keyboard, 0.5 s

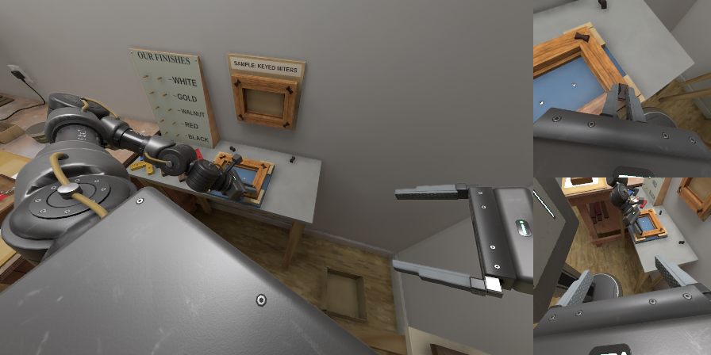R 216 267 113, -70 61 37, 37 -14 92, 110. L -58 547 382, 58 75 32, 48 0 -88, 15. Camera 610, 0 78 62, 100 0 0

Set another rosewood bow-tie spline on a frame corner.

L> f5 x15
